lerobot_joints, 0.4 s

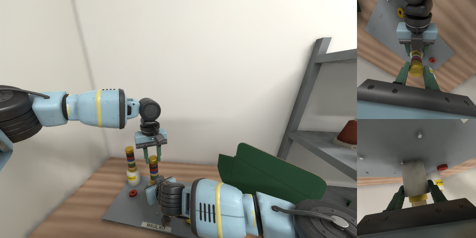R joints 111 -12 -106 75 -143 38 -111, 528 271 69, 51 64 -58, -78 63 0, 57. L joints -29 137 57 94 115 -82 82, 528 271 207, 0 0 -100, -63 77 0, 35. Torso joints 415. Base. Camera 197 34 523, 88 34 -34, 36 -93 0
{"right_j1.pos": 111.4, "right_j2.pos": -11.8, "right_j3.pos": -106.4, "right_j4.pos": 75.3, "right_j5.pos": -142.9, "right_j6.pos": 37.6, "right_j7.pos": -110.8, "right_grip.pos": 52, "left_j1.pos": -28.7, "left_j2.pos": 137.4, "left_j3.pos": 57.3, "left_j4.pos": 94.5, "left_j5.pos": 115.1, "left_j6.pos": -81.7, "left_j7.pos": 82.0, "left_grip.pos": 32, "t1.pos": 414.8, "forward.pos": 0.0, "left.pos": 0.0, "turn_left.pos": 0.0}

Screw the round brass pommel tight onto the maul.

{"right_j1.pos": 111.5, "right_j2.pos": -11.7, "right_j3.pos": -106.3, "right_j4.pos": 75.5, "right_j5.pos": -143.2, "right_j6.pos": 37.8, "right_j7.pos": -110.7, "right_grip.pos": 43, "left_j1.pos": -32.0, "left_j2.pos": 135.8, "left_j3.pos": 62.8, "left_j4.pos": 94.8, "left_j5.pos": 111.8, "left_j6.pos": -84.5, "left_j7.pos": 32.2, "left_grip.pos": 20, "t1.pos": 414.1, "forward.pos": 0.0, "left.pos": -0.1, "turn_left.pos": 0.0}
